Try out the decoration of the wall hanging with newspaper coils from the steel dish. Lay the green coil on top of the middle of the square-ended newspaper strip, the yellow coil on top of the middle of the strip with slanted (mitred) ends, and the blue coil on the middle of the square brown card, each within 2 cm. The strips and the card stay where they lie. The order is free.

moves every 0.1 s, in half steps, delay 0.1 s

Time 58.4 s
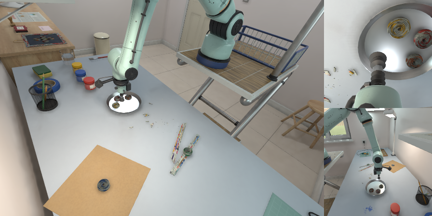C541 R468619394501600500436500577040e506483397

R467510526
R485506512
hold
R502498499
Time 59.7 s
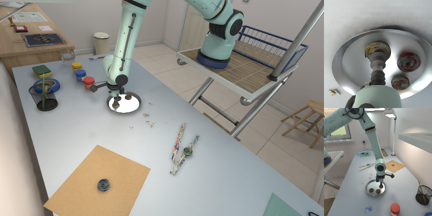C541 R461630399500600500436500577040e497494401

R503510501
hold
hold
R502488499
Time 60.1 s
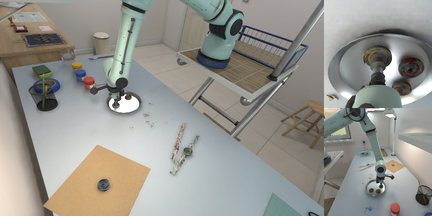C541 R461633399500600500436500577000e496496400

R502474499
R506462498
R511460496
R509472496
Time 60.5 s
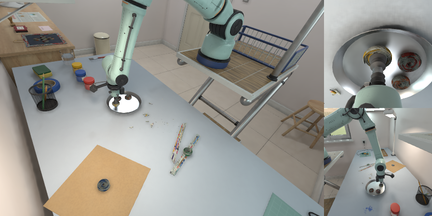C541 R461628399500600500436500577000e498492401

hold
hold
hold
R511488496
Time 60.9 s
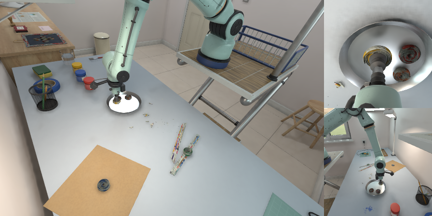C541 R462625398500600500436500577000e500489401

R525478488
R547474473
R571476462
R587480453
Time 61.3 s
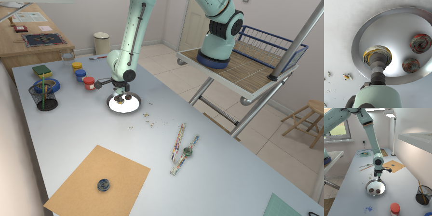C541 R470621394500600500436500577000e504485398

R594488449
R596492448
R594496449
R594498449
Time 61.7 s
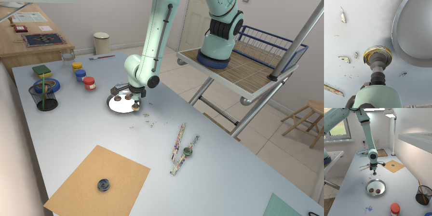C541 R490619383500600500436500577000e517480387

R596498448
R596498448
R594500449
R594504449
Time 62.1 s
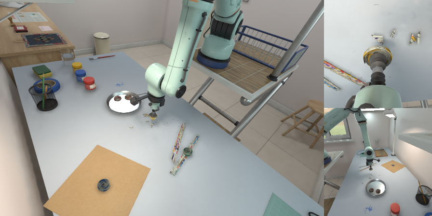C541 R510619371500600500436500577000e532479375

R594508450
R593516451
R585526454
R567532463
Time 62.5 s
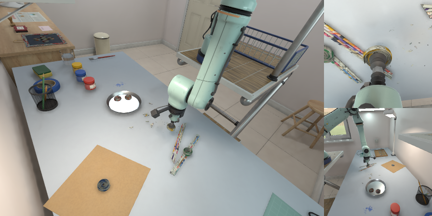C541 R531622360500600500436500577000e549481365

R546536474
R525534486
R511528496
R503520501
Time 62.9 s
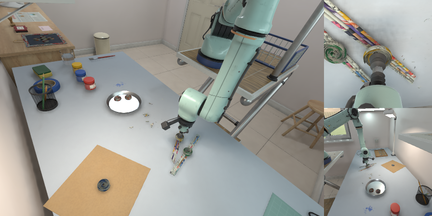C541 R539630355500600500436500577000e558488359

R501512502
R501508502
R500504500500500500530
hold
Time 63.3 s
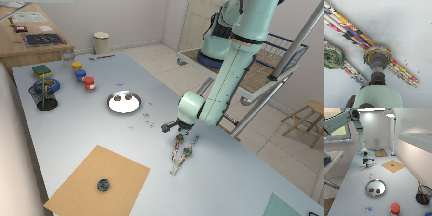C541 R540632355501600500436500577000e557491357

hold
hold
R501500502
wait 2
R501482502
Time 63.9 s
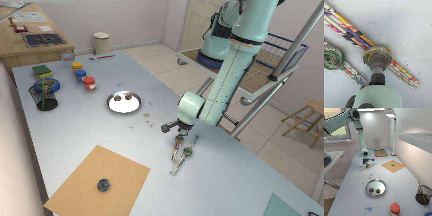C541 R539633355501600500436500577040e557492357

R501462502
R501434502
R501412502
R501402502
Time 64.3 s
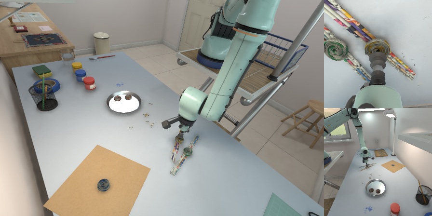C541 R539625355501600500436500577040e559484360

R501406502
R501426502
R501450502
R502474499
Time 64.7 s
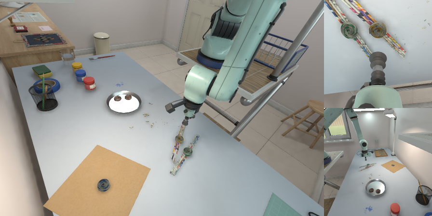C541 R539606355501600500436500577040e565468370

hold
R501498502
hold
hold
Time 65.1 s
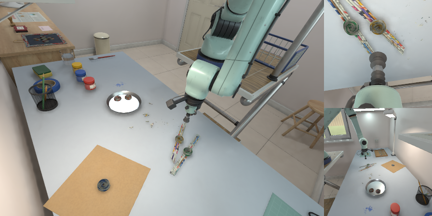C541 R539603355501600500436500577040e566466372

hold
hold
hold
hold
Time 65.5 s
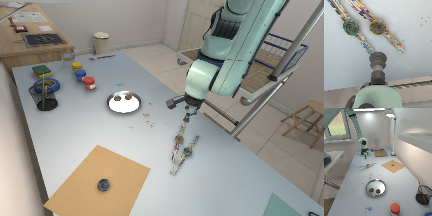C541 R539603355501600500436500577040e566466372

hold
hold
hold
hold
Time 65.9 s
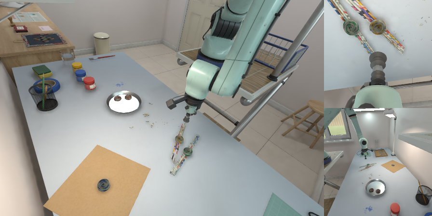C541 R539603355501600500436500577040e566466372

done
